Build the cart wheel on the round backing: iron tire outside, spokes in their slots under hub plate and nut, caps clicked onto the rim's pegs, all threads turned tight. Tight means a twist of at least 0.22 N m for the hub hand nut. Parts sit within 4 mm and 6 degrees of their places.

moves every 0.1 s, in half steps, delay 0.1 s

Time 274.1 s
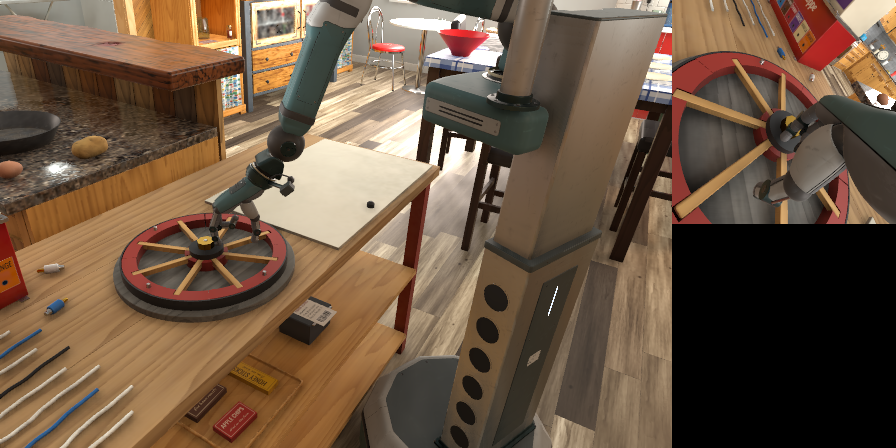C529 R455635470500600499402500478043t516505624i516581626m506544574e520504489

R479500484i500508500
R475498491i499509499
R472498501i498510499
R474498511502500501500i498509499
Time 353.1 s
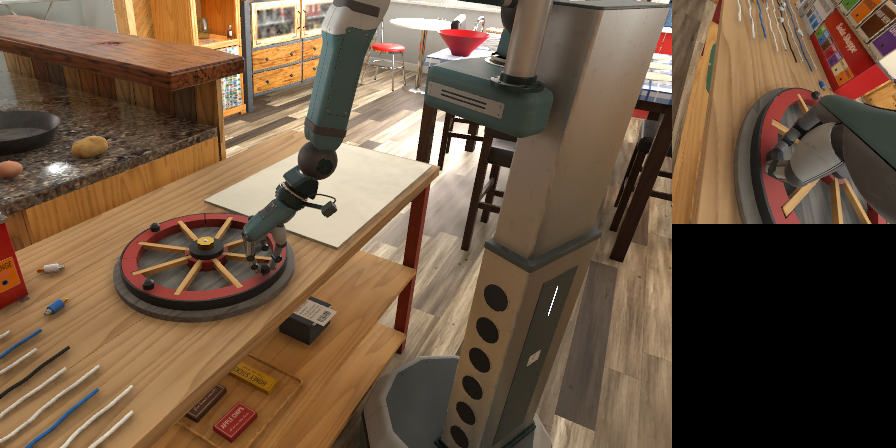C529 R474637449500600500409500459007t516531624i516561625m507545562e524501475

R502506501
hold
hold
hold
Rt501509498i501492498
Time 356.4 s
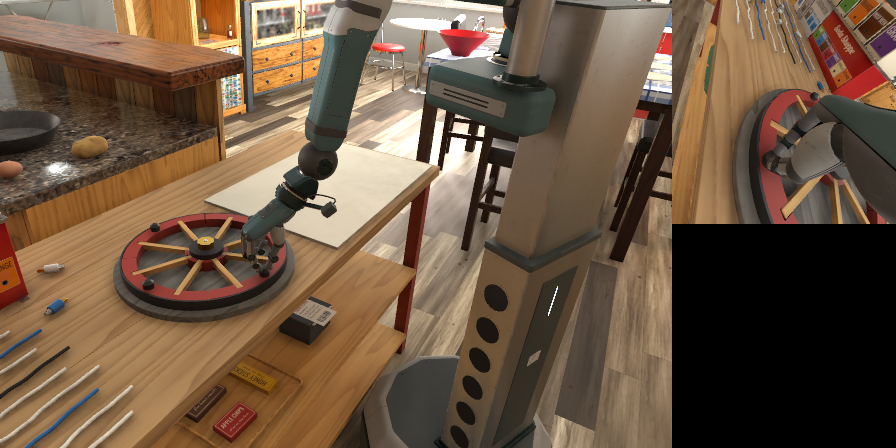C529 R474637449498600500409498460000t514536624i516555625m506543573e524501475

hold
hold
R504546502
R504548502
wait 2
R505520503t501504499i501497499
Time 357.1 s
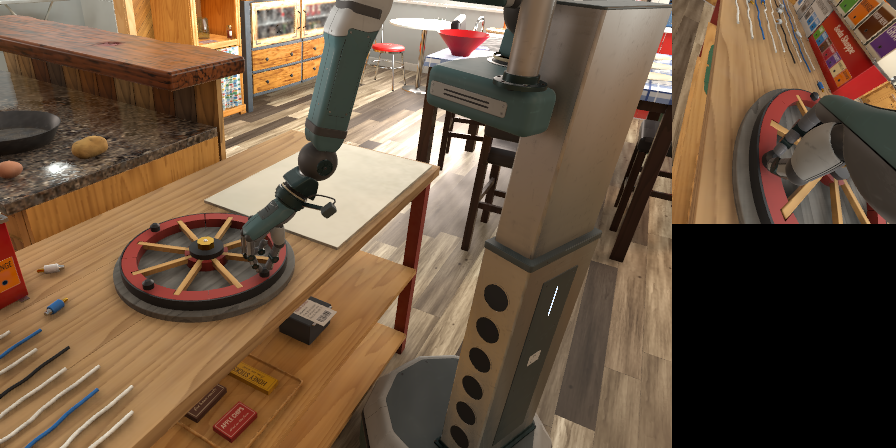C529 R474637449498600500409498460000t514535624i516555625m506543572e524502475

R505494503t501500500i500500501
R504492502t500496500i500501500
R504494500t499494500i499503499
Rt500490500i499511499m500500501
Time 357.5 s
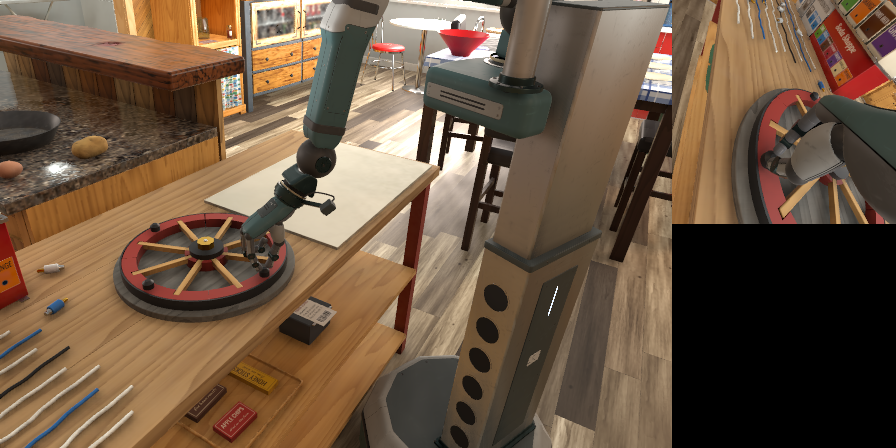C529 R474636449500600500409500459000t515535624i516556625m506543571e524499475

R500498500i499513500m500500502
Ri499509501
hold
Rm500500501
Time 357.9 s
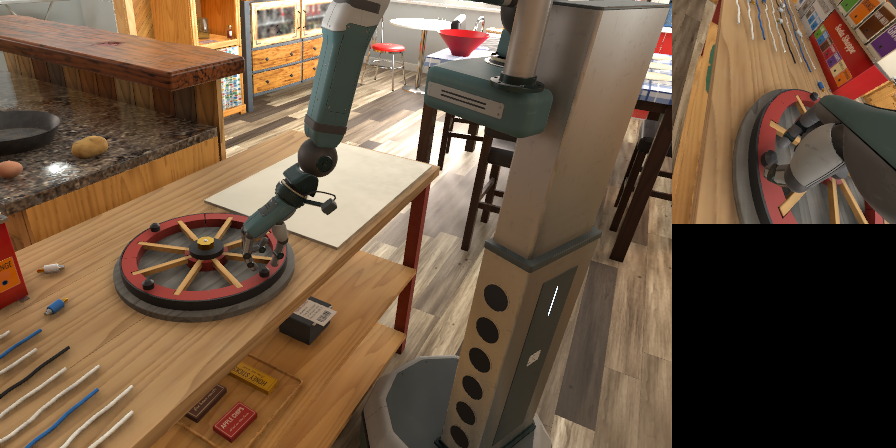C529 R474635449500600500409500459015t515526624i515568625m506543573e524499475

Rt500499501
R500506500
R500512500
R500516500
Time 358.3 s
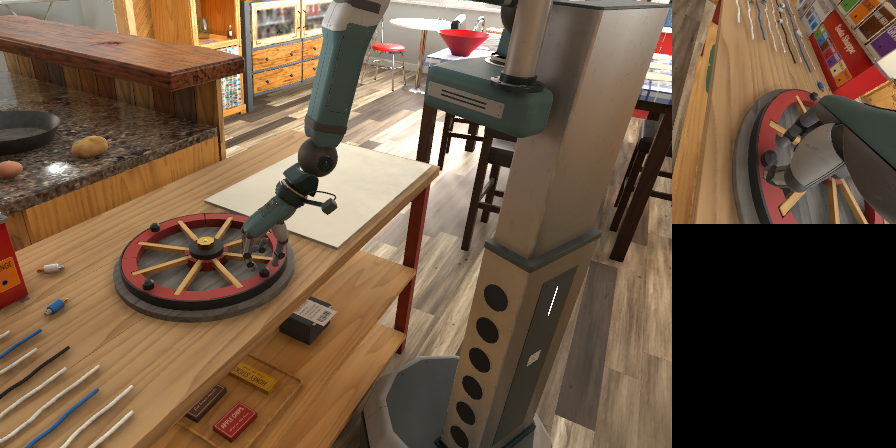C529 R474636449500600500409500459016t515524624i515569625m506543574e524499475

R500516500
R500510500
hold
hold
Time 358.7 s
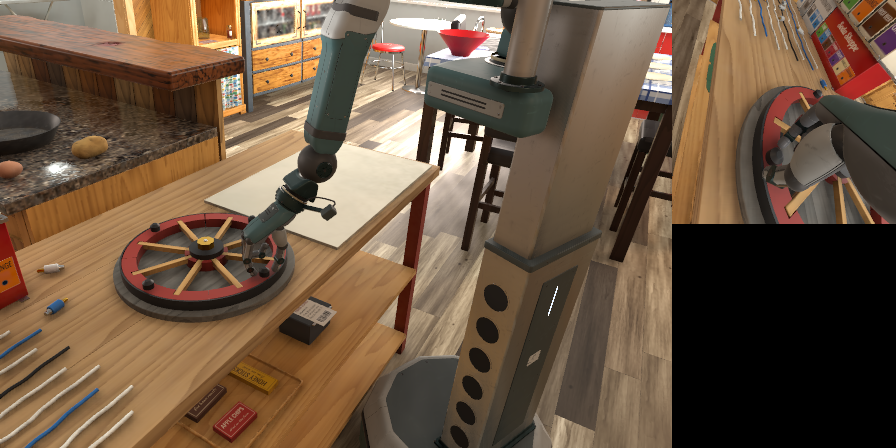C529 R474638449500600500409500459016t515524625i515569625m506543574e524502475

Rt501506500i500495500
hold
Rt500506500i500495500
Rt500505500i500495500
Rt500505500i501495500
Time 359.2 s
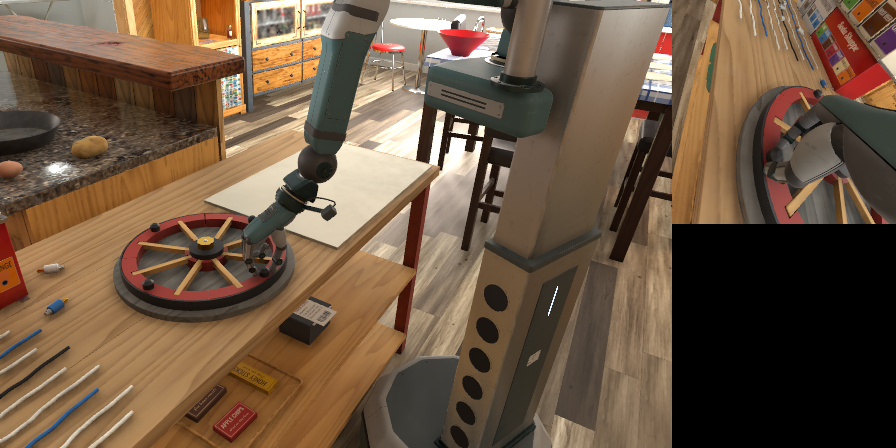C529 R474638449500600500409500459009t515530625i515565625m506543574e524502475

Rt500503499i500497499
Rm500500498
R500498500
R500496500m500500497
R500494500
R500494500
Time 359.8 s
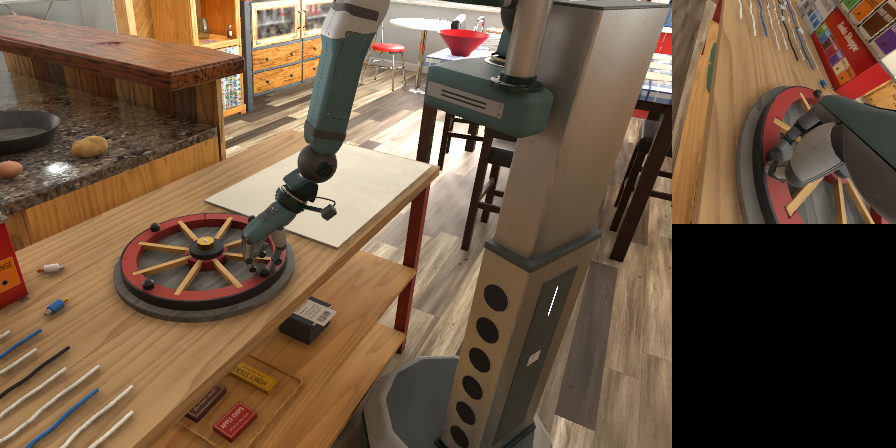C529 R474638449500600500409500459008t515531625i515564625m506543572e524502475

R500494500
hold
hold
hold
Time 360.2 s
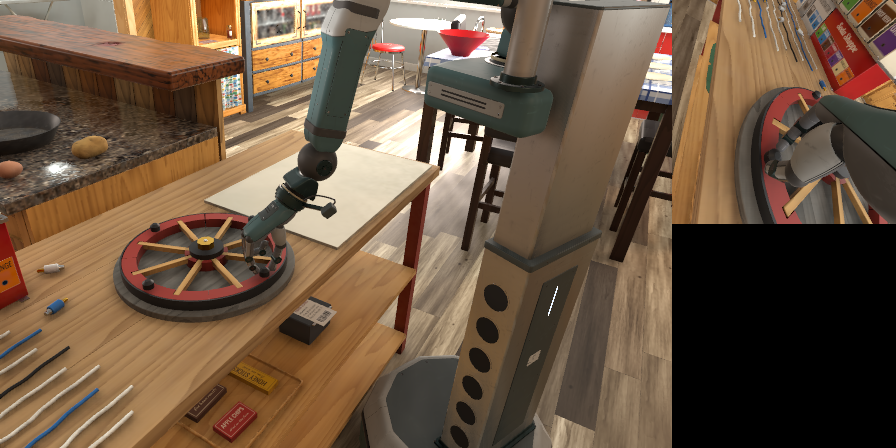C529 R474637449500600500409500459007t515531624i515563625m506543571e524501475

R502484501t500501500i500499500
R502462501t500499500i500501500
R505440503t500494500i500505500m500500501
R514428508500502500500t500482500i500517500m500500502
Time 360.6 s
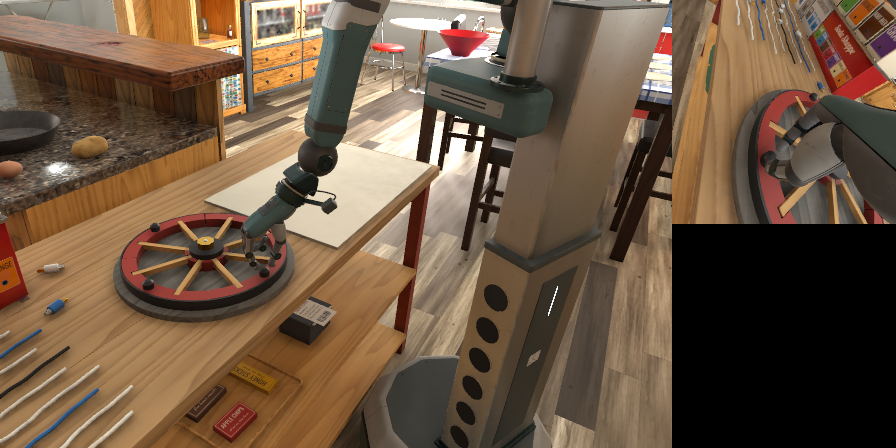C529 R474634449500600500409500459006t515532624i515562625m506543571e525497475

R543428521m500500502
R574436535m500500502
R596446545
R601454548
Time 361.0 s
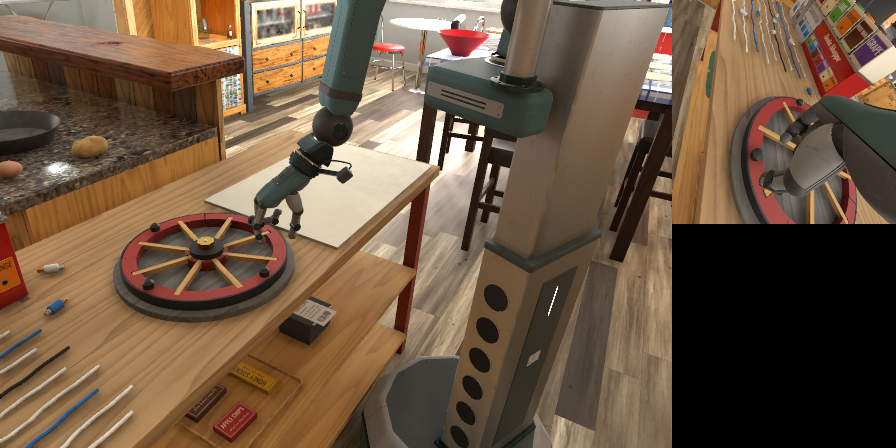C529 R483619453499600500408499460030t515516624i515578625m506543573e530482478

R598460546
R587466540
R571474532
R551480523501502498500
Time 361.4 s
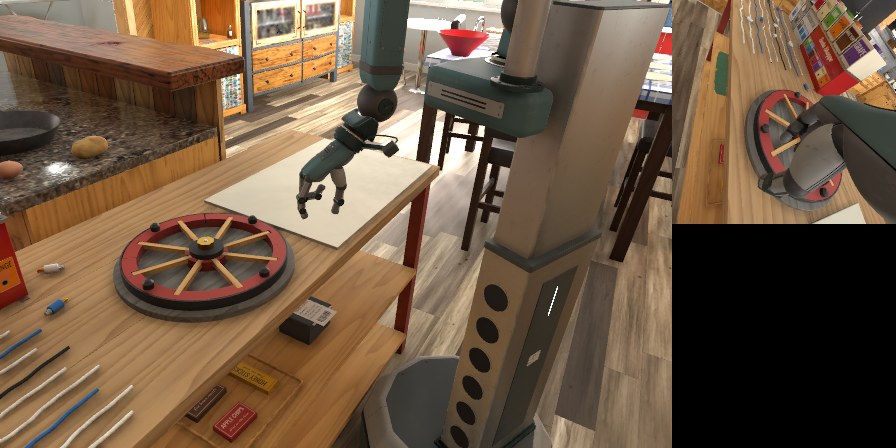C529 R503610463499600500408499460032t515514624i515579625m506543574e536470481

R527488513
R509496505
hold
R500502500500500500500
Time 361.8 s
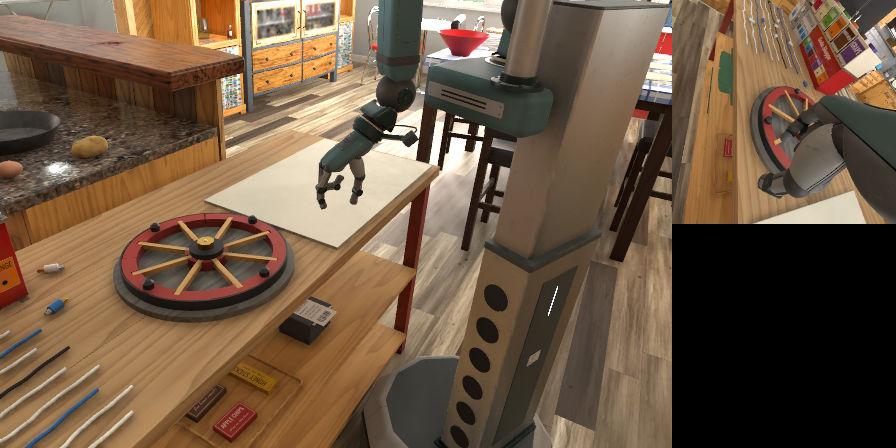C529 R510607466500600500408500461032t515514624i515579625m506543574e538467482

hold
hold
hold
hold
